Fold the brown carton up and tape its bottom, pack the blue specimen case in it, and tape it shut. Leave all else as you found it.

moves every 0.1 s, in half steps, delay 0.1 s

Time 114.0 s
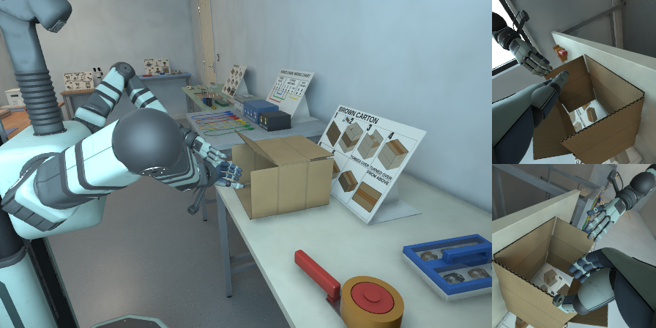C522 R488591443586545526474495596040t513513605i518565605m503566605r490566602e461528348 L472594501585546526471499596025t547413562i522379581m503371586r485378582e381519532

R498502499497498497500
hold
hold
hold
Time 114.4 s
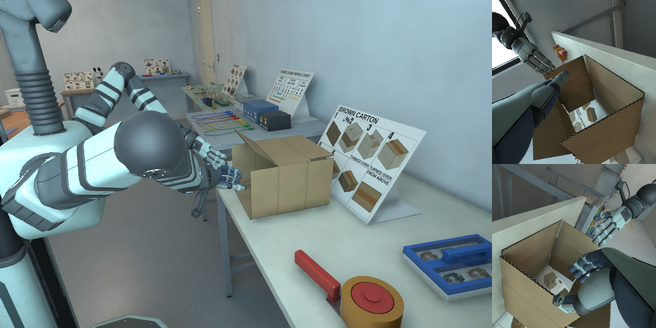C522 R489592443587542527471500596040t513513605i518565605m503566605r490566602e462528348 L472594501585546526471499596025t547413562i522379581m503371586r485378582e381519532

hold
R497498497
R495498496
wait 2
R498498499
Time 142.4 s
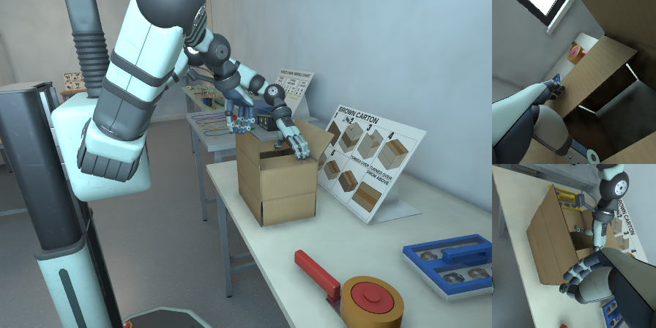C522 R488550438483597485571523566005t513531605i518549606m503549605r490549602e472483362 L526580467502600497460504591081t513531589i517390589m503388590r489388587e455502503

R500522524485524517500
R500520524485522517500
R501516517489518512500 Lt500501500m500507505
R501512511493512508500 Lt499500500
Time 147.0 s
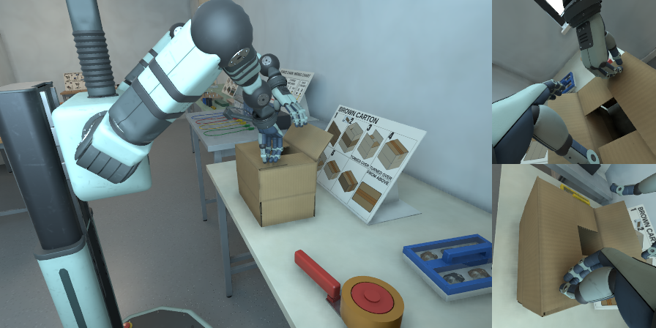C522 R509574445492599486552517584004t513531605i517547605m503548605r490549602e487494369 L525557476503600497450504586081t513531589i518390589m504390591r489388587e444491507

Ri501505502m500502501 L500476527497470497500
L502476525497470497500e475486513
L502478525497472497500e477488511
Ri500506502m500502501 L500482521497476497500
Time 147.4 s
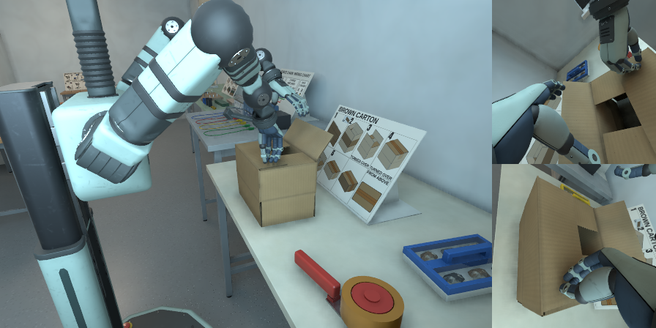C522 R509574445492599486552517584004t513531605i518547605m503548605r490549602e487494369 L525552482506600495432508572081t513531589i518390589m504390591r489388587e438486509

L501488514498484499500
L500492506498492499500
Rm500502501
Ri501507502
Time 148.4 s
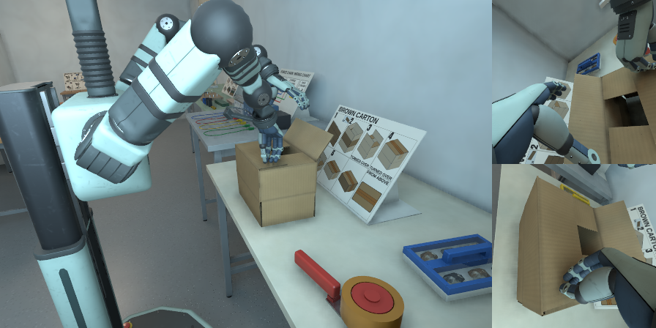C522 R509574445492599486552517584004t513531605i518547605m504548605r490549602e487494369 L526549486508599493423510563081t513529591i518393593m504391593r489390589e435484510

Rm499502501 Lt502487508m500515509r500516510
Lt502492504i500507503
Ri501509502 Lt499496502m500506503r500507504
hold
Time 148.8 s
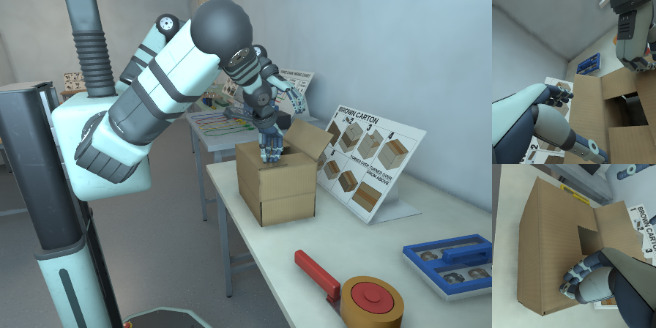C522 R509574445492599486552517584004t513531605i517547605m503548605r490549602e487494369 L525549486508599493423510563081t514512603i518409603m504408604r489406600e435484510

L499500502500498500500r500502501
L500500503500490497500
L503502505498482496500
Ri501509502 L506502508497474495500
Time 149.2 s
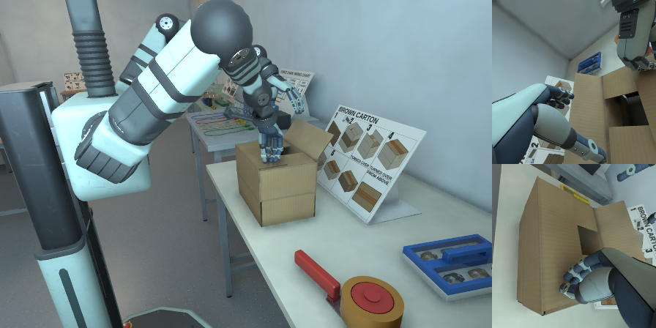C522 R509574445492599486552517584005t513531605i518547605m503548605r490549602e487494369 L526549486509599494421511560081t513510603i518411604m504410605r490410602e434484510

Rm500502500 L511502512497466492500
Ri501509502m501502500 L512504513497464492500
L514510515497466492500
L527526521497474495500
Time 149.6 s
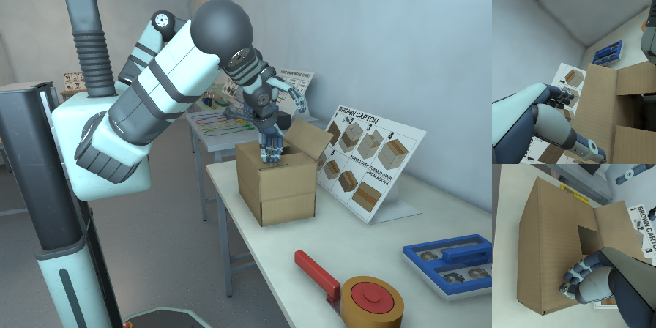C522 R509574445492599486552517584005t513531605i518548605m503549605r490549602e487494369 L528549488516599494410517540081t513510603i518411604m504410605r489410602e432482508

Rm500500501 L540542527498482496500
Rm500499500 L543558530
L533564526
Ri500509502m500499500 L507562514
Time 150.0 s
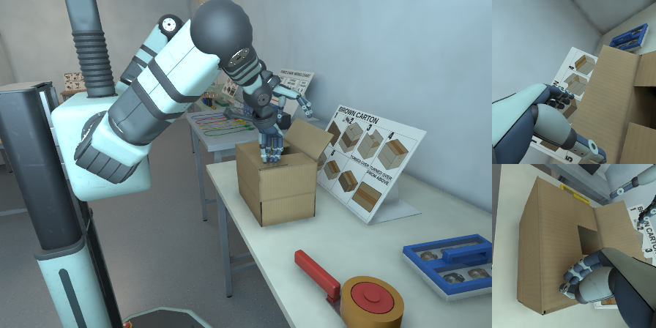C522 R509574445492599486552517584005t513531604i518548605m504549605r490549602e487494369 L536558494519598495406520527081t513510603i518411604m504410605r489410602e438486508

L483548498
Rm499500501 L467524489
L459504486i500502501
Ri500510503 L454492483
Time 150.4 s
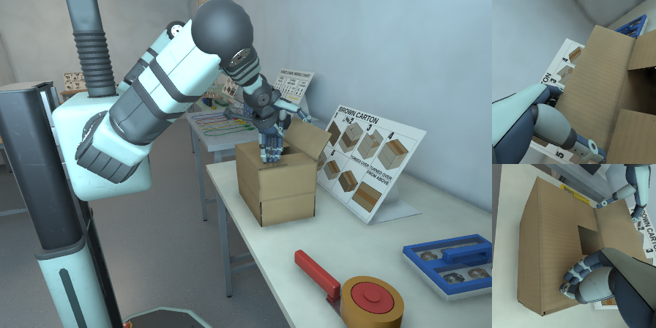C522 R508574445491599486551517584004t513531604i518547604m504548605r490549602e487494369 L535567495521598495406521527081t513510603i517407603m504410605r489410602e441489510

L451486483i501507503
Ri500511503 L448490481i502509504
L445494481502502504500i502509503
Ri501511503 L445500481503500508500
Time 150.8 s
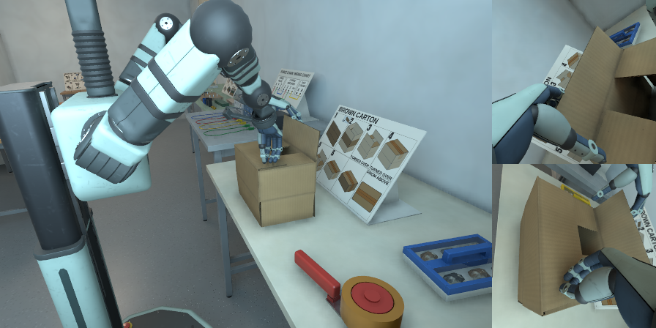C522 R508574445491599486551517584004t513531605i517547605m503547605r490549602e487495369 L525564491521598495406521527081t513511603i517409603m504410605r489410602e433483509

Rm500502500 L449506482504500514500i501504501
L452512482505502518500
Ri501512503 L456524483507502519500i501501501
L465538485507502519500
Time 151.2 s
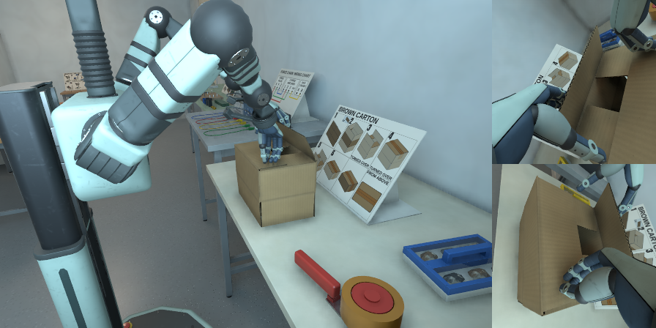C522 R509574445491599486551517584004t513531605i518547605m503548605r490549602e487494369 L515565488512599497404513527081t513510603i517412604m504410605r489410602e428479506

Rm500499500 L474546487505502518500
L484548491502502513500i502507502
Ri500512502 L493542496501500508500
L496528499i502504501
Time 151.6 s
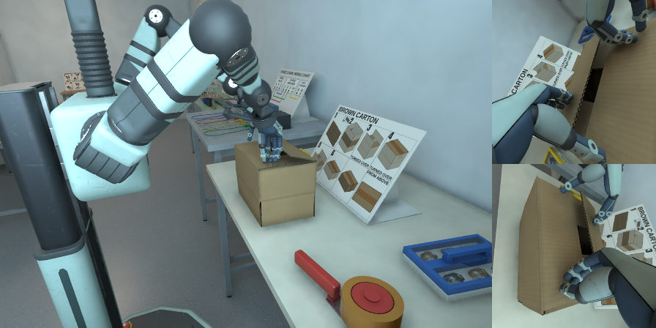C522 R508574444492599486552517584005t513531605i518548606m503548605r490549602e487494369 L509572486503600500404503527081t513510603i517412604m503410605r489410602e430479503

Li501501500m500502501
L496510499500502506500i499498500
Li499497499
Li499496499
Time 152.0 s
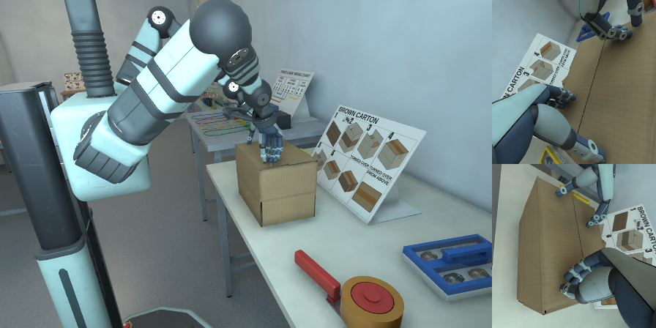C522 R509574445492599486552516584005t513531605i517549605m503548605r490549602e487495369 L509574486502600500404502527081t513510603i519414605m502408604r489410602e432480503

Ri501510502 Lm502504502
Li500498499
Lm502505502
Ri501510503
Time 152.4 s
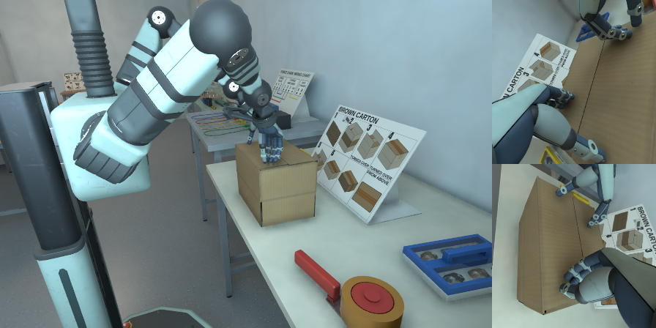C522 R509574445492599486552516584005t513531605i517549605m503548605r490549602e487495369 L509574486502600500404502527081t513510603i518411604m502408605r489410602e432480503

Lm502505502
Ri502510503 Lm502506502
hold
hold
Lm502506502
Ri501510502
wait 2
Lm502506501
Ri500511501
Lm502507501
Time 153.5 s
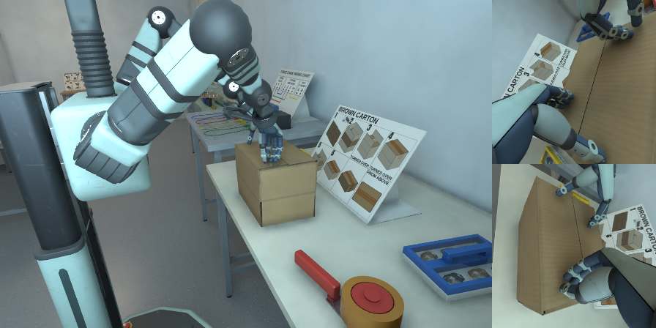C522 R509574445492599486552516584004t513531605i518548606m503548605r490549602e487495369 L509574486502600500404502527081t513511603i518411604m503410605r489410602e432480503

hold
hold
Lm502507502
Ri501510503m501501500
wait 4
Rm499500500
Ri500510503 Lm501507502
hold
hold
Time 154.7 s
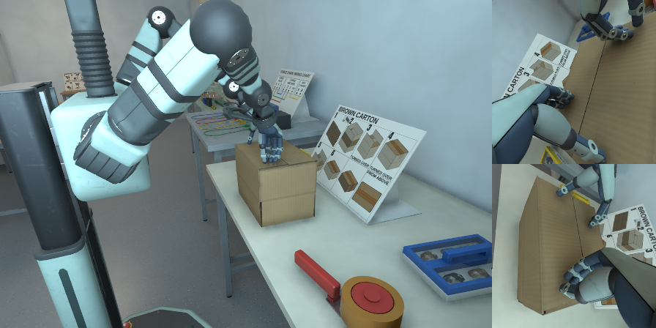C522 R509574445491599486552517584005t513531605i518548605m503549605r490549602e487495369 L509574486502600500404502527081t513511603i518411604m504410605r489410602e432480503

hold
Lm501508502
hold
Ri501510502
hold
Lm502508502
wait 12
Ri501511502
hold
R497508497i501511503
R497498495 L496500499
R498482490 L496484499m501507501
R496460486 L497460500
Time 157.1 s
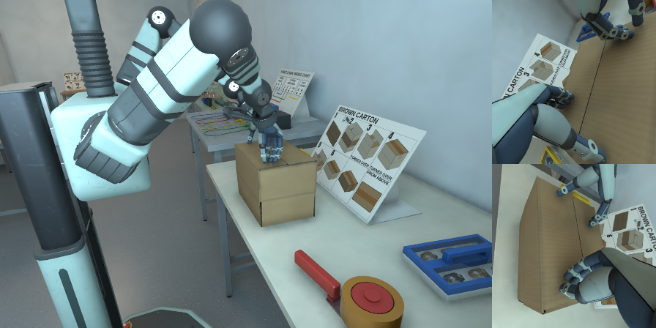C522 R509573444491599485552517584006t513531605i518550606m503549605r490549602e487494368 L509574486502600500404502527081t513511603i518411604m504411606r489410602e431480503

R495440485i500505500 L497440500
R493432483i500501499 L496430499502500501500m500503500
R496434480500498500500t500499500i499496498r500501500e479486479 L496428502m499499500
R507442474503486500500t500495500m500504500r500504500e487498470 L492432509500502500500m499495499
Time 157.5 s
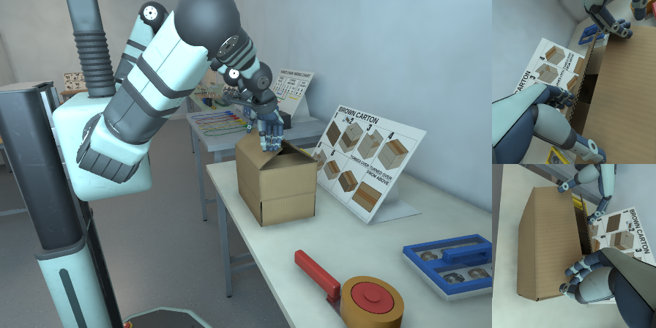C522 R508562441491598485552517584010t513531604i518557607m503549605r490549602e482490364 L509562486500600500404500527081t513511603i518411604m504417606r489410602e425476501

R523454467504474501500t500492500i499500499m500507500r500508500e492508464 L485436517498506499500m499494499
R540466458506462500500t500489500i500505499m500510500r500510500e499518462 L471440530498512496500
R548474452508452499500t500489500i500509499m500511500r500511500 L457442542498514493500
R552478450510446501500t500488500i500511500m500512500r500511500 L449444549497516492500e429512571
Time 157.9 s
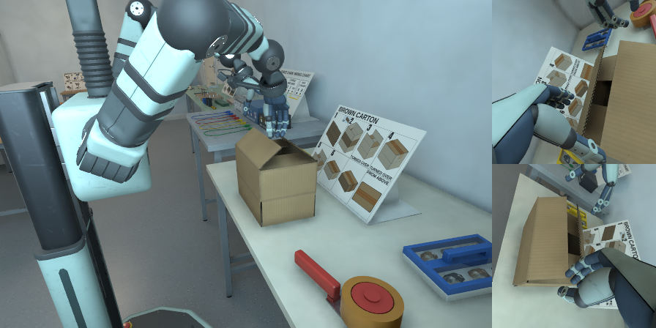C522 R514552434494599487536515592019t513524605i517556606m503555605r490555602e479491356 L506548490501600500405501532081t513511603i518411604m503411605r489410602e415473504

R556480445510444501500t500488500i500511500m500511500r500510500 L445444553497518492500e427544619
R556480448508444499500t500492500r500508500 L445444556497520492500e435570632
R558480450508444499500 L447446557497518492500e446576610
R558480447510444501500 L456454547497514495500e463560572
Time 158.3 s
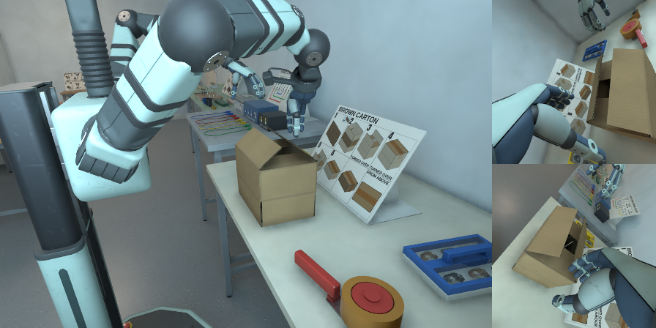C522 R526548422498600492496508600045t513511605i518568605m503568605r490568602e481494353 L495536500507600497410508544081t513510603i518411604m503411605r489410602e399481525

R556482445510446501500t500499500 L468466530498510496500e480540541
R545484452508454499500 L482480514e493520517
R532488464506466500500 Le502504504
R516492482503482500500
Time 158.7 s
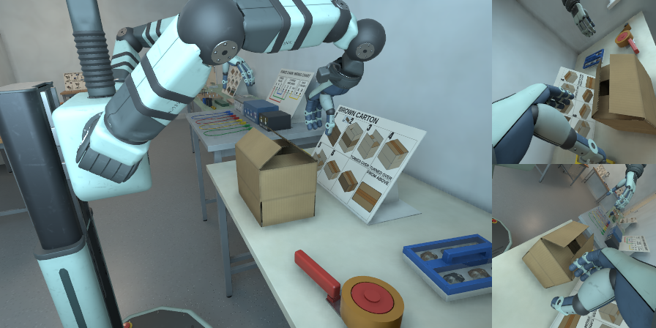C522 R538545412500600498459501591048t513509605i518569605m503569605r490570602e485493364 L488529508510599494414512550081t513510603i518411604m503411605r489410602e392491536

R504498493
hold
hold
R497498500
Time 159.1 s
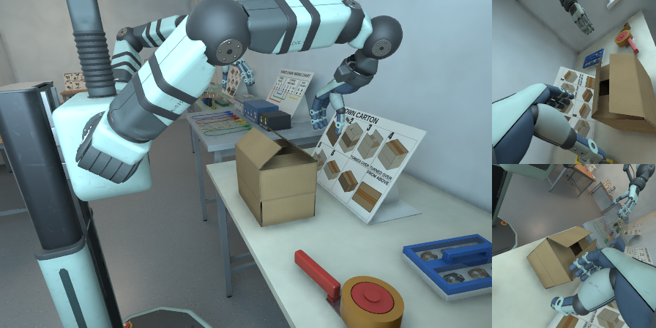C522 R541544409500600500451500587048t513509605i518569605m503569605r490570602e486494367 L488529508510599494414512550081t513510603i518411604m503411605r489410602e392491536

R497490500e502492504 L498490499e506490500
R498476499e503478503 L498476499e506476500
R498466499e503468503 L497466497e503466500
R496468499e503470503 L496468499e503468500
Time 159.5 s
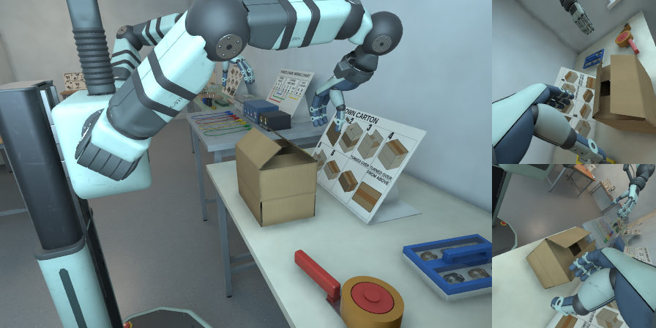C522 R541542409500600500452500588048t513509605i518569605m503569605r490570602e486491368 L488527508510599494414512550081t513510603i518411604m503411605r489410602e392488536

R496480499e503482503 L497480500e504480501
hold
L498500499
hold
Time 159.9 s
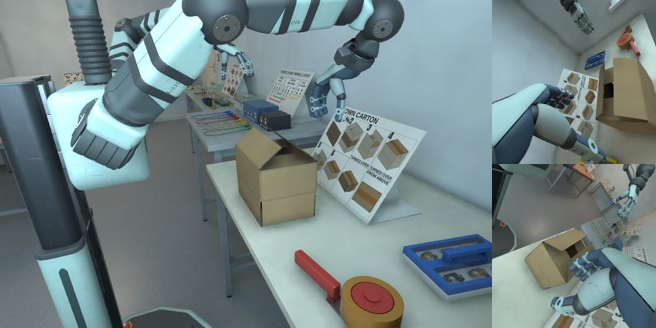C522 R540537409500600500452500588048t513509605i518569605m503569605r490570602e486487367 L488522508510599494414512550081t513510603i518411604m503411605r489410602e392484536

hold
R497500497500498500500
R496510489500486500500
R496524480500474500500
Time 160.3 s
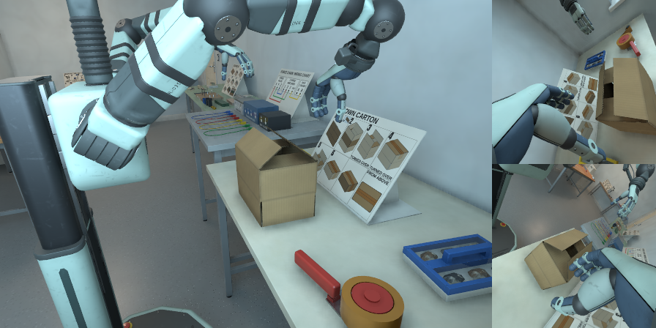C522 R540537409500600500451500587048t513509605i518569605m503569605r490570602e486487367 L488522508510599494414512550081t513510603i518411604m503411605r489410602e392484536

R495540469500458500500
R495550461500446500500
R494554455500442500500
R494556455500442500500
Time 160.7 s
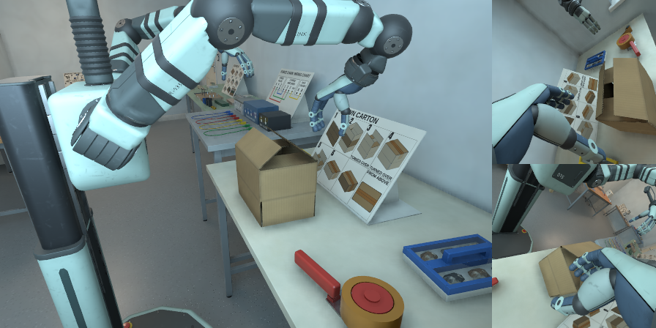C522 R540545403500600500428500569048t513509605i518569605m503569605r490570602e488489371 L488522508510599494414512550081t513510603i518411604m503411605r489410602e392484536

R494556455500440500500
R493554457500440500500
R494556455499440502500e517524523
R494556455497442500500e518526522
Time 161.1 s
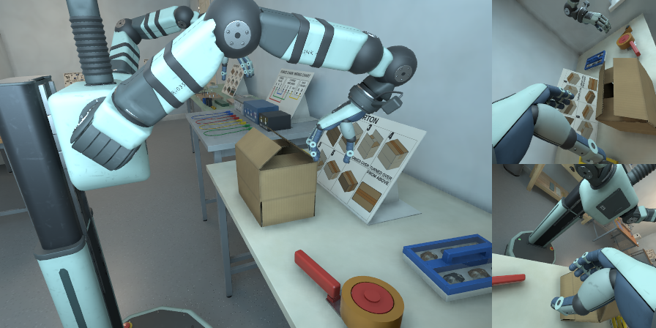C522 R539558394500600500405500531048t513509605i518569605m503569605r490570602e492492376 L488522508510599494414512550081t513510603i518411604m503411605r489410602e392484536

R496554456498442499500e516524527
R496554456500440500500e516526536
R496556456500440500500e518532540
R495554458500442500500e518538543
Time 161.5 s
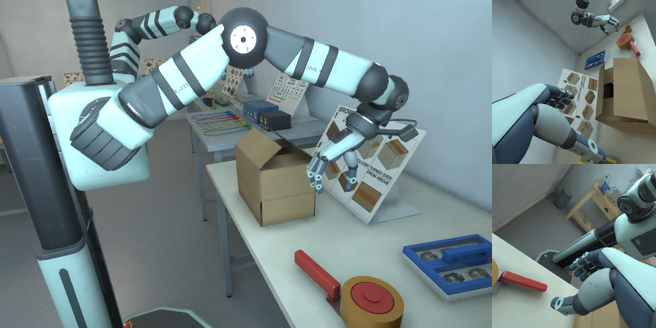C522 R538570384500600500401500487048t513509605i518569605m503569605r490570602e495497382 L488522508510599494414512550081t513510603i518411604m503411605r489410602e392484536

R495544466500452500500e517538541
R496530478500466500500
R495514488500482500500
hold
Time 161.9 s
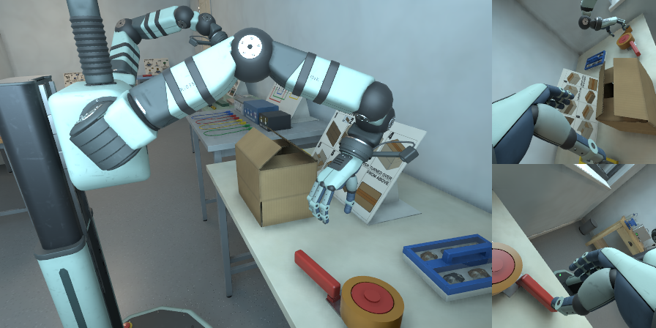C522 R537580377501600500412500453048t513509605i518569605m503569605r490570602e498503392 L488522508510599494414512550081t513510603i518411604m503411605r489410602e392484536

hold
R498500499
hold
R497504497
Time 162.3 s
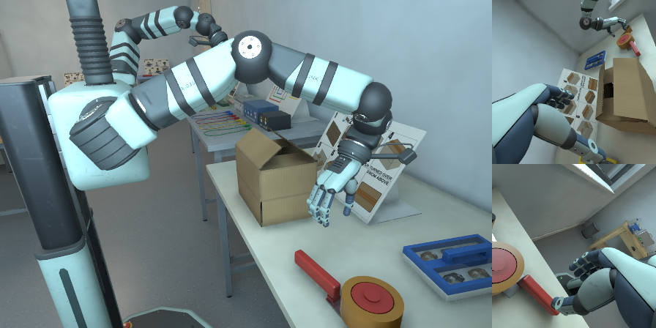C522 R537581377500600500413500451048t513509605i518569605m503569605r490570602e498504393 L488522508510599494414512550081t513510603i518411604m503411605r489410602e392484536

R494522495
R492546491500498500500
R493574486
R492592485
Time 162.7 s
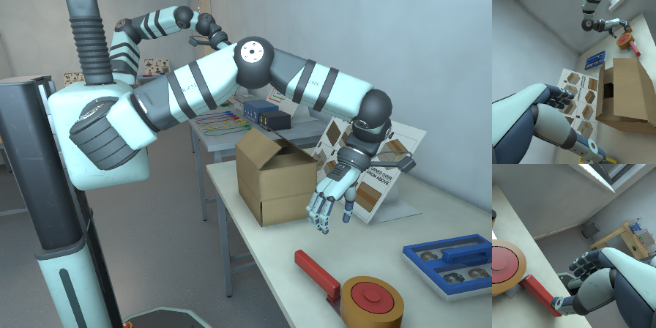C522 R537586376500600500413500451048t513509605i518569605m503569605r490570602e499508394 L488522508510599494414512550081t513510603i518411604m503411605r489410602e392484536

R492592485
R494578489501498498500
R495564493
R497556497
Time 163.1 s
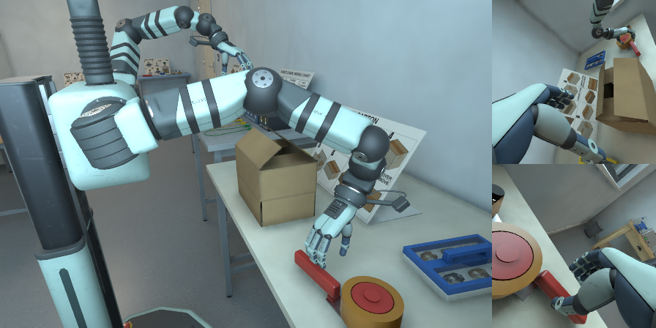C522 R535605373500600500413500450048t513509605i518569605m503569605r490570602e502521398 L488522508510599494414512550081t513510603i518411604m503411605r489410602e392484536

R498550499500500500500
R497548500
R497540500
R498528499
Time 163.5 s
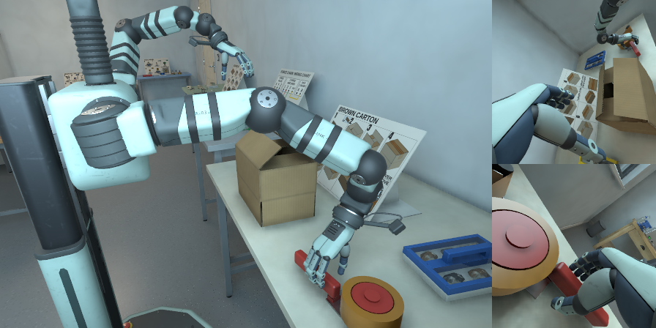C522 R535616373500600500413500450048t513509605i518569605m503569605r490570602e504530396 L488522508510599494414512550081t513510603i518411604m503411605r489410602e392484536

R498512499
hold
hold
hold
Rt500502500i500498500m500498500r500498500
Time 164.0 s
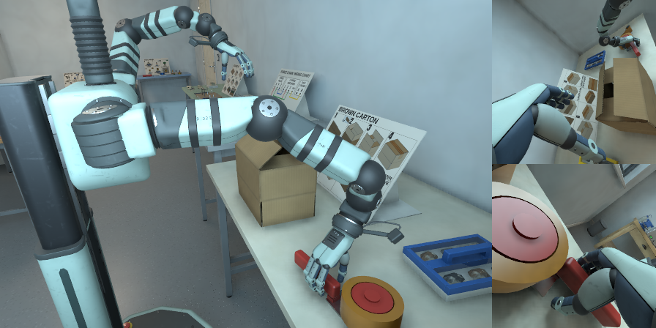C522 R535620373500600500413500450048t513509605i518569605m503569605r490570602e504533395 L488522508510599494414512550081t513510603i518411604m503411605r489410602e392484536

Rt500505500i500495500m500495500r500495500
Rt500505500
Rt500505500i500495500m500495500r500495500
Rt500504500i500495500m500495500r500495500
Rt500504500i500499500m500495500r500495500
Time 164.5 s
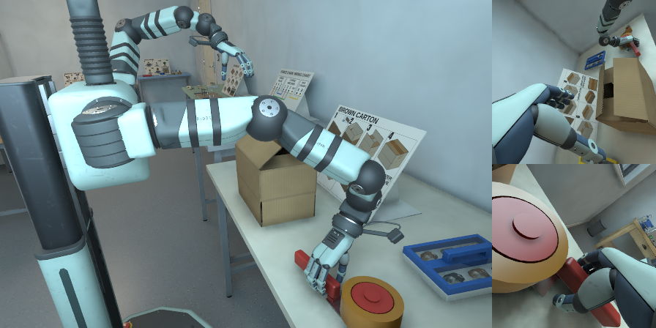C522 R535620373500600500413500450039t513514605i518565605m503565605r490565602e504533395 L488522508510599494414512550081t513510603i518411604m503411605r489410602e392484536

Rt500504500i500501500m500495500r500494500
Rt500504500m501500500r500494500
Rt500504500r500494500
Rt500505500m500501500r500499500
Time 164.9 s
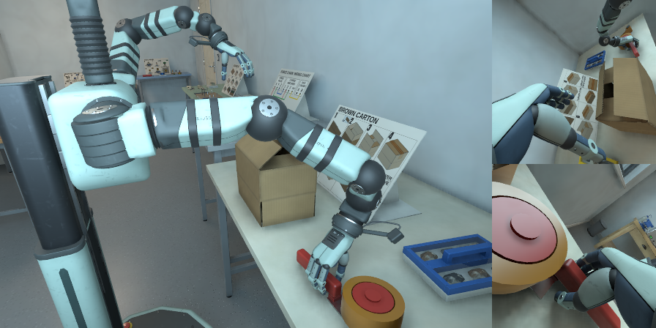C522 R535620373500600500414500450032t513518605i518564605m503560605r490559603e504533395 L488522508510599494414512550081t513510603i518411604m503411605r489410602e392484536

Rt500505500
Rt500505500
Rt500504500
R496500499t500504500
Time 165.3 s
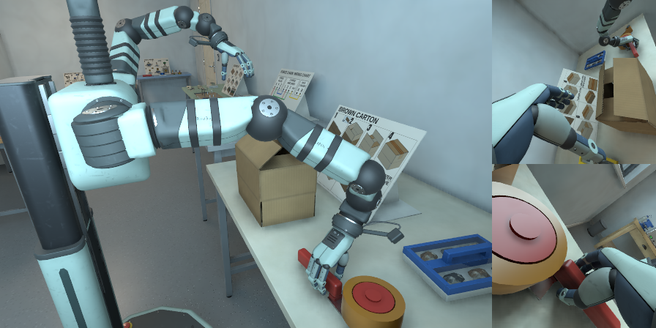C522 R535620373500600500414500450027t513523605i518565605m503561605r490558603e504533395 L488522508510599494414512550081t513510603i518411604m503411605r489410602e392484536

Rt500505500
Rt500501500
Rt500507497i500495499m500497499r500499499
Rt501518493i500489498m500494498r500497499
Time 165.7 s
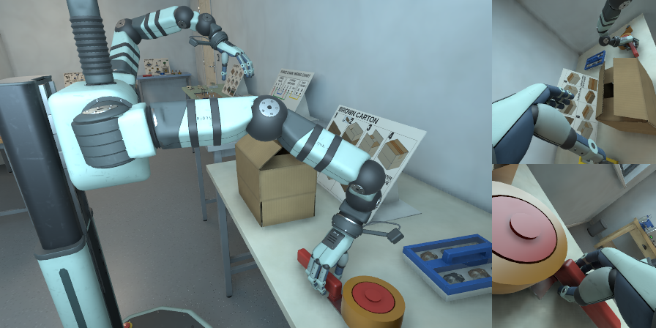C522 R535620373500600500414500450024t513527605i518565605m503561605r490558603e504533396 L488522508510599494414512550081t513510603i518411604m503411605r489410602e392484536

Rt503527487i499483496m501491497r500496499
Rt503526487r500495499
Rm501492498
Rt503526488r501494498
Ri500487497
hold
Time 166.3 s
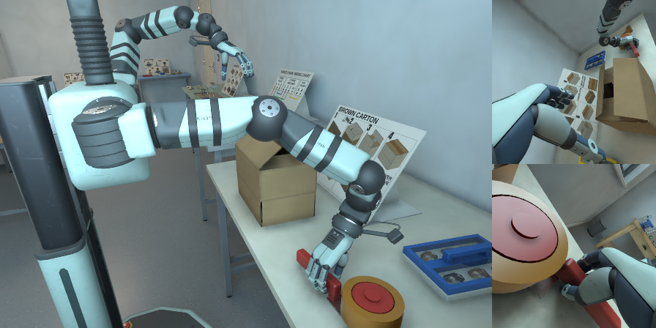C522 R535620373500600500414500450016t513530604i517559605m504559605r490558602e504533396 L488522508510599494414512550081t513510603i518411604m503411605r489410602e392484536

Rr500495499
R498496499
R497484497
R497468497
R496448499
R494432500
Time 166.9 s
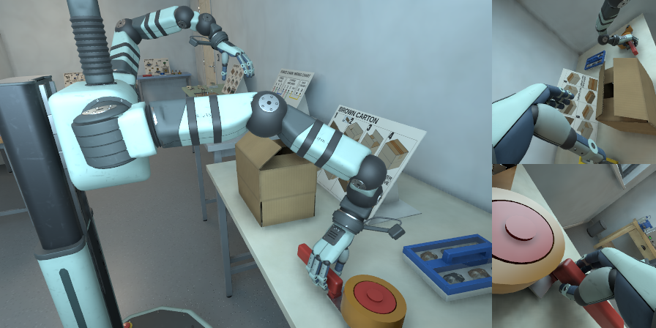C522 R535616372500600500414500450017t513530604i517559605m504559605r489557602e504531396 L488522508510599494414512550081t513510603i518411604m503411605r489410602e392484536

R494424500
R494424500
R496428499
R496430499500504500500
